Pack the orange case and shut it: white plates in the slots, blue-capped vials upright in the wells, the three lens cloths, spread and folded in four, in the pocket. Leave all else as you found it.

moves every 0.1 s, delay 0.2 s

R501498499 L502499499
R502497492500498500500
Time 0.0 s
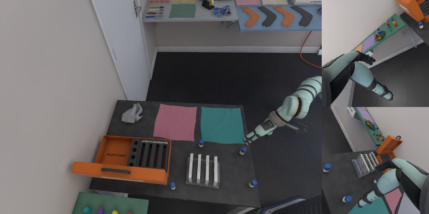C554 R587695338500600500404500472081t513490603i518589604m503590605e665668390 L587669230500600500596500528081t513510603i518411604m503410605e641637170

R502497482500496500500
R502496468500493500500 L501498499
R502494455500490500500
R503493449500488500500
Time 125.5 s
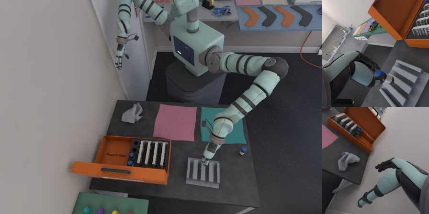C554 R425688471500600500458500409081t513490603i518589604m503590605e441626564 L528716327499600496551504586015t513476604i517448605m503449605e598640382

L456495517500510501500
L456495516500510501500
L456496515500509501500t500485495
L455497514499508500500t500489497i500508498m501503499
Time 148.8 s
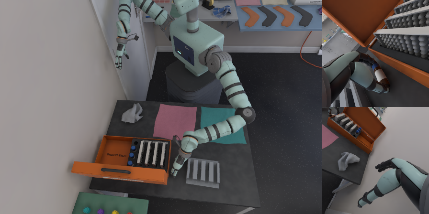C554 R425688471500600500458500409081t513490603i518589604m503590605e441626564 L498751328487599504542501591063t512498605i518423606m504423605e584694371

L506497521500492500500
L506498523500491500500
L507499523500491500500
L507499523500491500500
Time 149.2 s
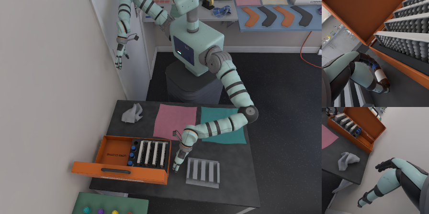C554 R425688471500600500458500409081t513490603i518589604m503590605e441626564 L501749336486599503533502594063t512498605i518423606m504423605e587694372

L506498522500491500500
L506498522501492500500
L507499523501492499500
L506499522500492499500
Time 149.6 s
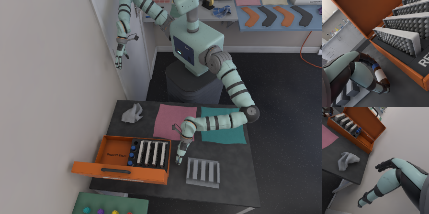C554 R425688471500600500458500409081t513490603i518589604m503590605e441626564 L503749345485599501520502598063t512498605i518423606m504423605e589696373

L505501519500493500500
L504503515500495500500
L503504510
L502504506
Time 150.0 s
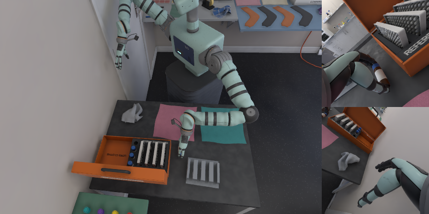C554 R425688471500600500458500409081t513490603i518589604m503590605e441626564 L506750354486599499509502600063t512498605i518423606m504423605e589699375

L501502503
hold
L501499501t501488500
hold
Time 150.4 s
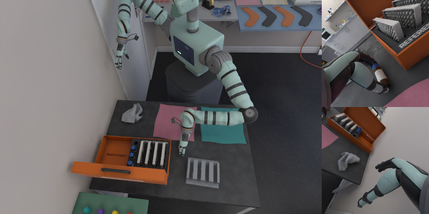C554 R425688471500600500458500409081t513490603i518589604m503590605e441626564 L506752356486599499508502600063t513498605i518423606m504423605e589700375

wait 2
Lt500494500i500504500m500502500
Lt499500500i500500501m500500501
Lt500501500i500499500m500499500
Lt500501500i500498500m500498500
Lt500502501i500498500m500498500
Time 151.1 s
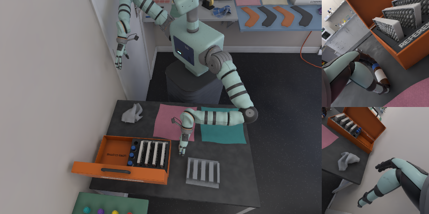C554 R425688471500600500458500409081t513490603i518589604m503590605e441626564 L507752356486599499508502600065t513499605i518422606m504422606e589700375

Lt500502501i500497500m500497500
Lt500505500i500495500m500494500
Li500495499
Lt500504499
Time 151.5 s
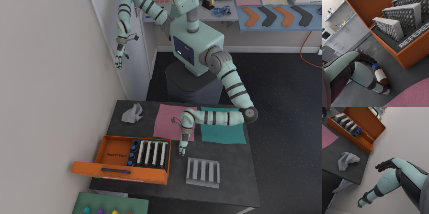C554 R425688471500600500458500409081t513490603i518589604m503590605e441626564 L506752356486599499508502600070t512502605i518420606m503420606e589700375

hold
Li500499500
hold
hold
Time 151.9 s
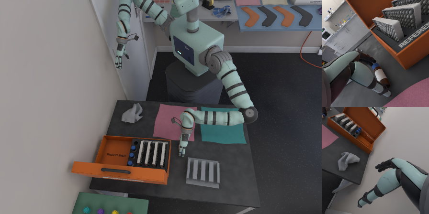C554 R425688471500600500458500409081t513490603i518589604m503590605e441626564 L506752356486599499508502600080t512507604i518414605m503415606e589700375

L500495501
L500492501
L501488501
L501485501
L500484500
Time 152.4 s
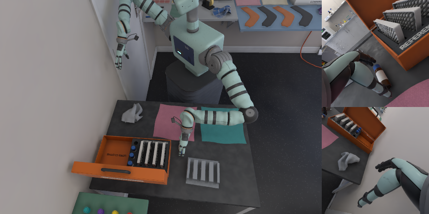C554 R425688471500600500458500409081t513490603i518589604m503590605e441626564 L506749356486599499508502600080t512507604i518415605m503415606e589699375

L500485500
L501491501
L501496501
hold
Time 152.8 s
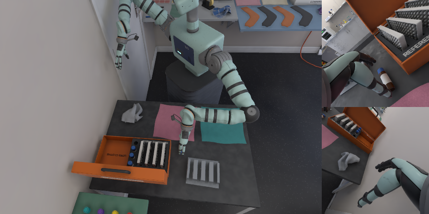C554 R425688471500600500458500409081t513490603i518589604m503590605e441626564 L506744356486599499508502600080t512507604i518415605m503415606e589696374

hold
L501498499502506502500t500494500i500506500m500504499
L501498498505513503500t500489500i500511500m500510499
L501498497505516504500t500489500i500511500m500511500
L501497497505516505500t500490499i500511499m500512500
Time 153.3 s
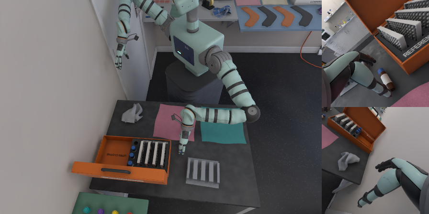C554 R425689471500600500458500409081t513490603i518589604m503590605e441626564 L506744355485599502514500599074t513504605i518418606m503417605e592693374

L501497497505516505500t500489500i500511500m500512500
L501497497505515505500t500497500i500501500m500501500
L501497497505515505500t500492500i500504500m500502500
L501497497505516505500t500497500i500504500m500504500
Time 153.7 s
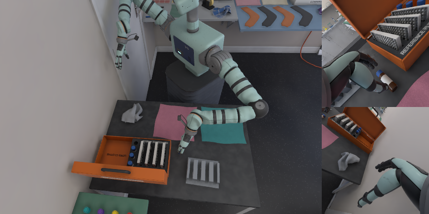C554 R425688471500600500458500409081t513490603i518589604m503590605e441626564 L506744354480597515538494592046t513490604i518432605m503432605e598685375

L501497497505516505500t500496500m500505500
L501497497505515504500t500501500i500501500m500502500
L501498497504515504500t500494500i500503500m500501500
L500498497504515505500t500499500i500501500m500502500
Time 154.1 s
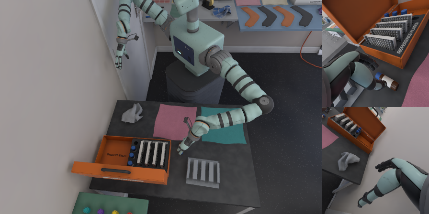C554 R425688471500600500458500409081t513490603i518589604m503590605e441626564 L506743353479594527559490580039t513486605i518436605m503435605e600680375

L501497497505515505500t500496500i500503500
L501497497505516504500t500501500i500499500m500501500
L500498497505516504500i500499500
L499498498505516505500
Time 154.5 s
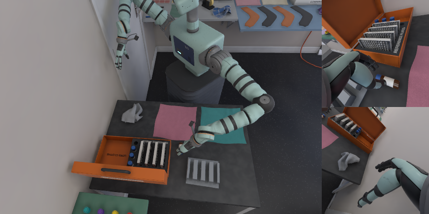C554 R425688471500600500458500409081t513490603i518589604m503590605e441626564 L507742352480590539576489564034t513484605i518438605m503436605e599681375

L500498498505516505500
L500497498504516504500
L500497498504515504500
L499498498505515504500
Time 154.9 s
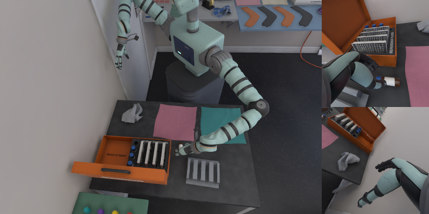C554 R425688471500600500458500409081t513490603i518589604m503590605e441626564 L507742350485585550590491542036t513485605i518436605m503436605e595691375

L499498499505516504500
L499498499505516504500
L499498499505515505500
L499498499504515505500
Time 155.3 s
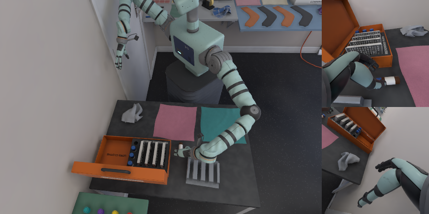C554 R425688471500600500458500409081t513490603i518589604m503590605e441626564 L506741349493580559598495519036t513485605i518436605m503436605e586697373

L500498499504516504500
L500500499504515503500
L499505498503510502500e473510499
L498510498e478513502
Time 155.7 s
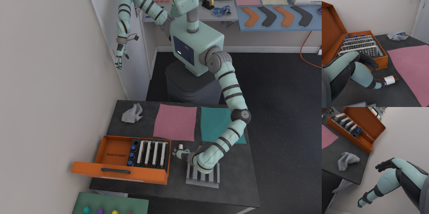C554 R425688471500600500458500409081t513490603i518589604m503590605e441626564 L506741349502576565600502495036t513485605i518436605m503436605e574700371

L499510499e485512502
L500508500
L500504501500500500500
hold
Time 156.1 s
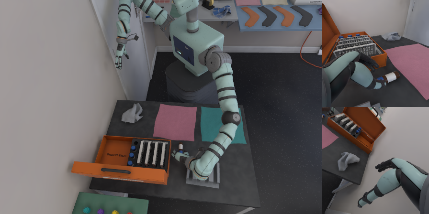C554 R425688471500600500458500409081t513490603i518589604m503590605e441626564 L506745347505574567599504489036t513485605i518436605m503436605e569704372

hold
hold
L501500502
L501502502
